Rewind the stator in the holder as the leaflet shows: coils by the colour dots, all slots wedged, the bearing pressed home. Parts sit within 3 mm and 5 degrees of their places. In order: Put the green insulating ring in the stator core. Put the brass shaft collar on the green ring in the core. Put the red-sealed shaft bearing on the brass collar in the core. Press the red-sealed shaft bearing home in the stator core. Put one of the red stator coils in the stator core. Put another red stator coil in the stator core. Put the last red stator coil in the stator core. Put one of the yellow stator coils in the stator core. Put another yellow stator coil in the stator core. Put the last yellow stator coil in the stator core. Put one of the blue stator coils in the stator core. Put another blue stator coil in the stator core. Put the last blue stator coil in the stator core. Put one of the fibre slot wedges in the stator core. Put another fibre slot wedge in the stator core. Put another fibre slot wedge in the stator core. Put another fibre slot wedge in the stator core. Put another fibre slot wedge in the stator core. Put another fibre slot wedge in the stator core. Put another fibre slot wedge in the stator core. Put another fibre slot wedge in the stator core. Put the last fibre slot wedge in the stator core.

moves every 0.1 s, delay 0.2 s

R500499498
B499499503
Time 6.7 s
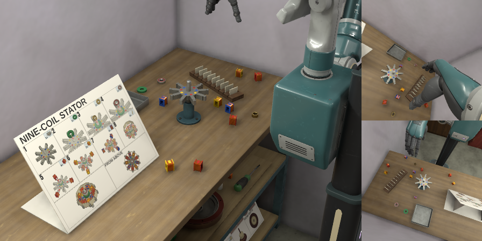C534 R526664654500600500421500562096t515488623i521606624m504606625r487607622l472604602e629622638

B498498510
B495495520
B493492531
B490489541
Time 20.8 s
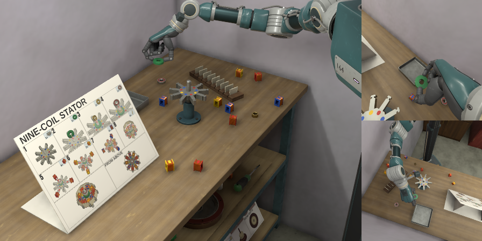C534 R472718674495593464401500515020t516522607i517571608m506544567r490542560l479540554e580682674

R533500469499481499500m500500498
R532501470500481499500
R530502471500481500500
R528503473499483500500
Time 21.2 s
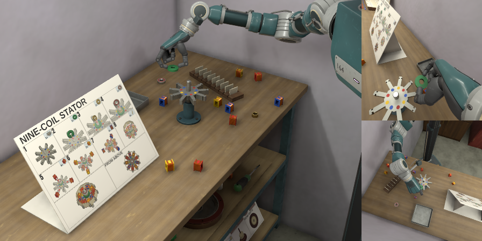C534 R486719661505593463401500487021t517522607i517571608m506545564r490543557l478542552e588686674

R521506480499488499500
R513509488500493499500r500500499
R506506494t499502499i500497499m500500501r499500500
Rm500500502r500499502l500499501
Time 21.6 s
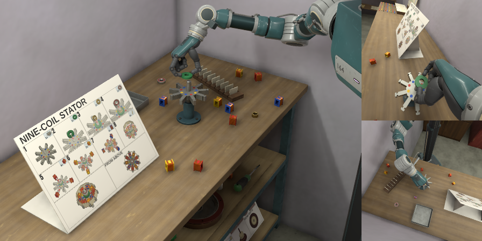C534 R497721650513593466406500465021t517522607i517571608m506545563r490543557l478542552e593689673

R501500499499500500500m500499503r500499503l501499502
Rm500499503l501499502
R501499499
hold
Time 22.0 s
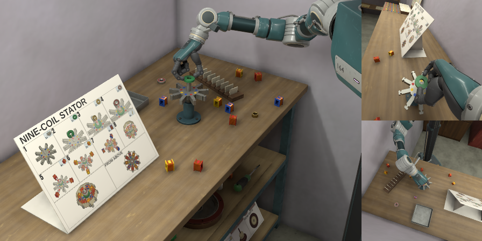C534 R498722649515593466407501462021t516522607i517571608m506544565r490542558l478541553e594690672

hold
hold
R500499499
hold
hold
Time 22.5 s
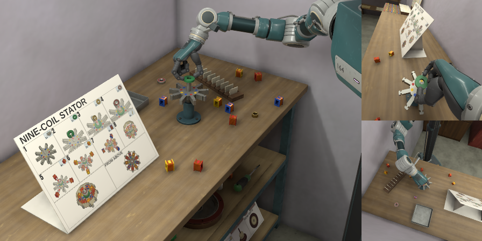C534 R498722649515593465407500462020t516522607i517571608m506544567r490542559l479540554e594690672

hold
R501500501501500499500
R501500503501500497500
R501501503500500497500
R501501502
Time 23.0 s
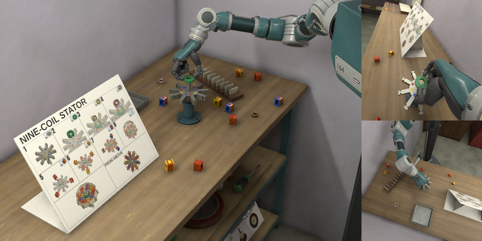C534 R498723649516593466407502462020t516522607i517571608m506544567r490542559l479540554e593689672

R501503500
R501504499
R501505499
R501505499
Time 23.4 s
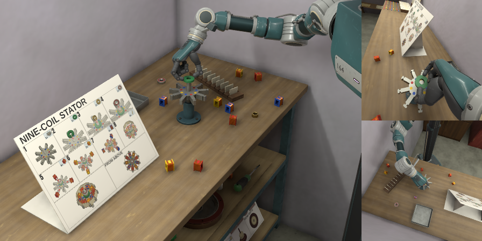C534 R498724650518592465407504462020t516522607i517571608m506544567r490542559l479540554e592689673

R501505499
R501504499
R501504499
R501505499e499498501
